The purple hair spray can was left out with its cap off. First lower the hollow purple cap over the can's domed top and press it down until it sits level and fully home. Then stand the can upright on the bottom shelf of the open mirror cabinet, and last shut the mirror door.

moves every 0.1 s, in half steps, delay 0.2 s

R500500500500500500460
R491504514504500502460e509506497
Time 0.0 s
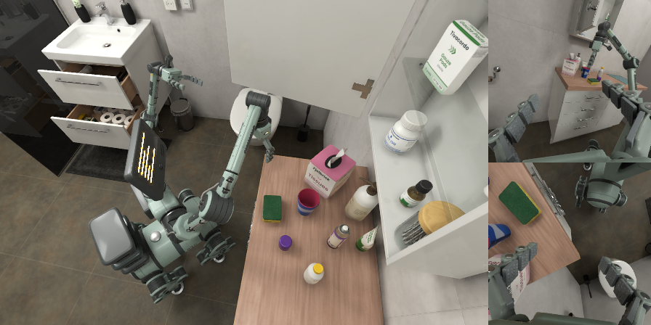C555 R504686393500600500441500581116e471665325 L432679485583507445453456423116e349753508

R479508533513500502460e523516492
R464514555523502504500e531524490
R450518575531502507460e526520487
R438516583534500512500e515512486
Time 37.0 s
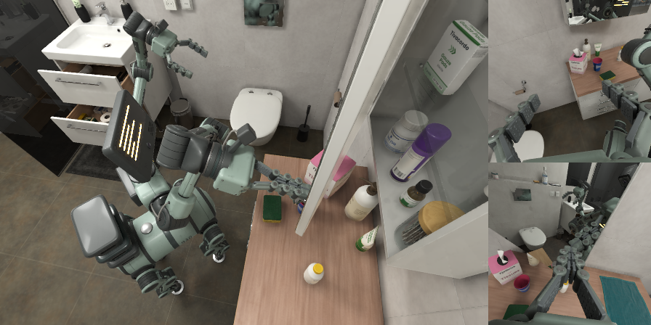C555 R523604303591538484483499401000e468641375 L454625443584547471468500405116e374666500

R563500465
R560498471499502499500
R559498475
R552500482
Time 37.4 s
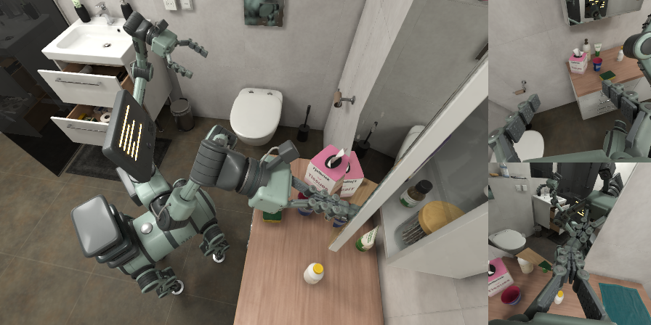C555 R540604294591538484482500402000e476640364 L454625443584547472468500405116e374666500

R544500486
R540500487
R537500490
R537500490
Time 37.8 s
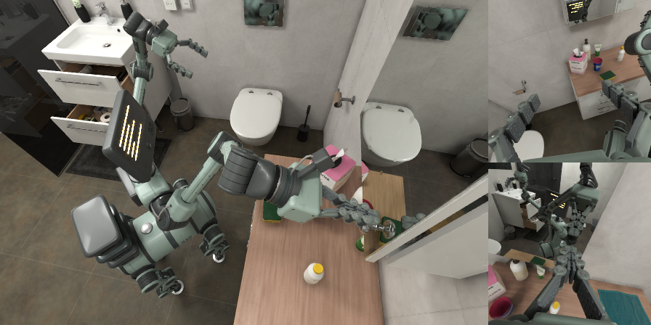C555 R549604291591538483482499402000e478641360 L454625443584547471468500405116e374666500

R536500491
R529500492
R520500495
R514498498
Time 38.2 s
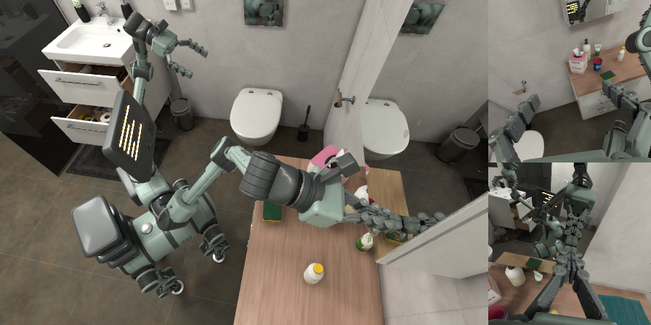C555 R558604289591538483482500402000e481641356 L454625443584547471468500405116e374666500

L504500499
hold
hold
hold
hold
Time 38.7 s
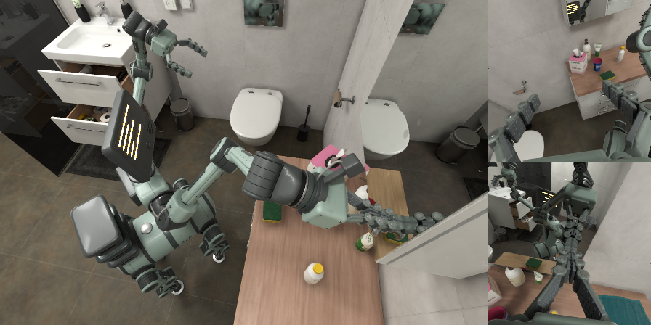C555 R558604289591539483482500402000e481641354 L453625443584547471468500405116e374666499

L507502499
hold
L507502499
hold
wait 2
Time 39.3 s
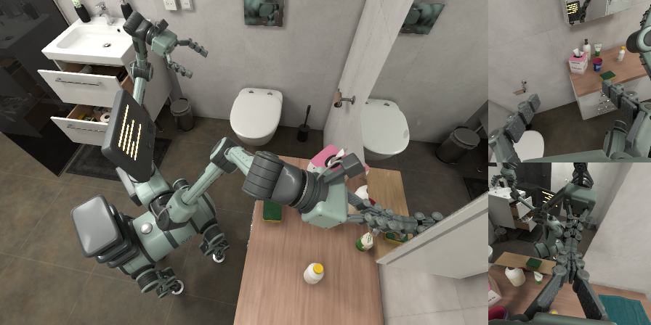C555 R558604289591539483482500402000e481641354 L454625443584547471468500405116e374666499

R496500501
R473502503499500499540
R442510511500500503540
R419514516501500507540
R415520517502500511540
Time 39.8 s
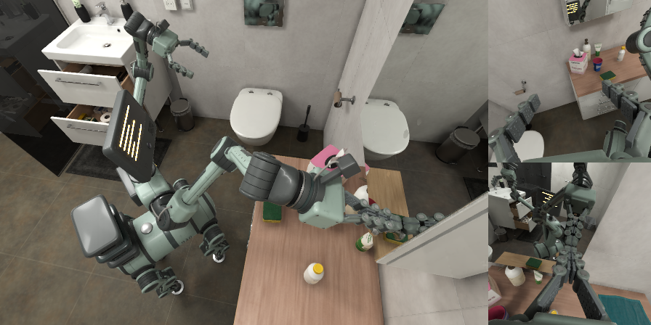C555 R556604289591538483482500402000e480641356 L455625443584547472468500405116e374666499

R417524514502500514540
R429522512504500513540
R442518511502500511540
R459514509500500508540e478490515
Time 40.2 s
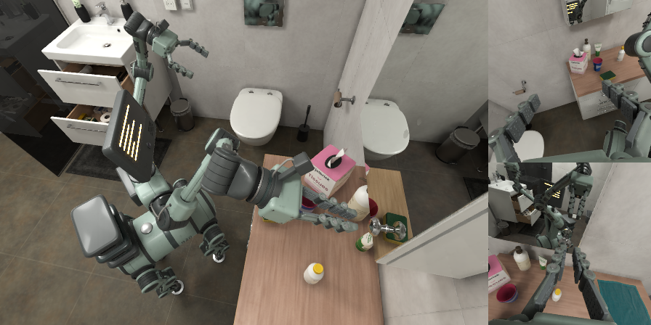C555 R536609293588545484482500402027e475640365 L455625443584547472468500405116e374666499

R474508505500500506540e477490513
R486504502501500504540e489494505
R494502500501500501539e497498500
Re499500499
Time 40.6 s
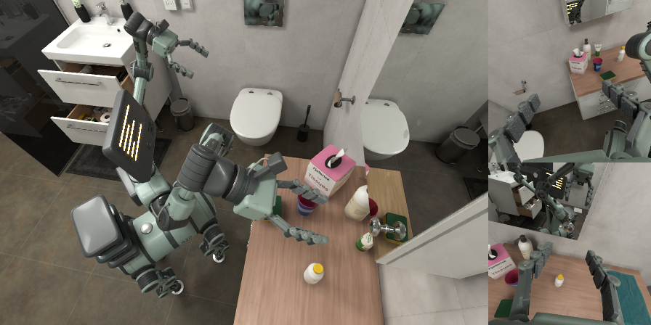C555 R528611294586549484482499402077e471638367 L455625443584547472468500405116e374666499

hold
hold
hold
hold
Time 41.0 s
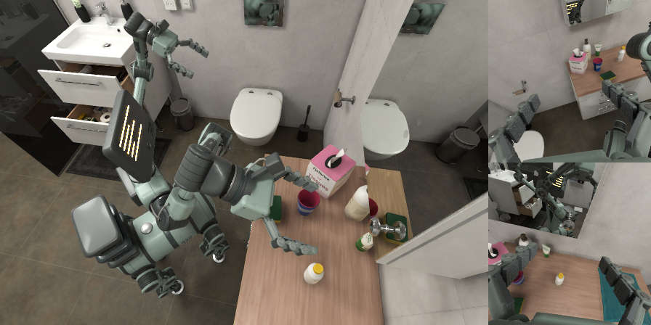C555 R527612294585550484482500402116e471638367 L455625443584547472468500405116e374666499

hold
hold
hold
hold
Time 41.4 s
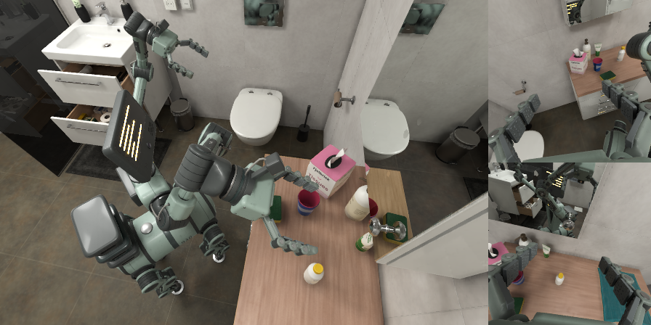C555 R527612294585550484482500402116e471638367 L455625443584547472468500405116e374666499

hold
hold
hold
hold
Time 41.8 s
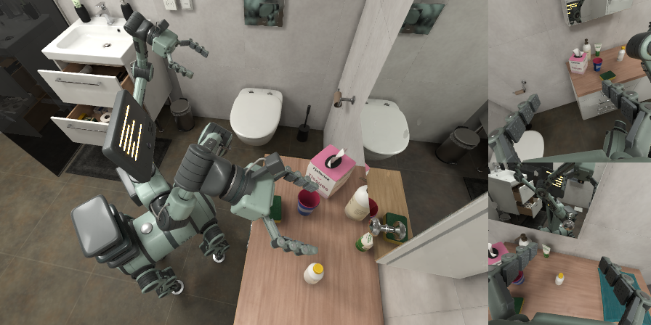C555 R527612294585550484482500402116e471638367 L455625443584547472468500405116e374666499

done
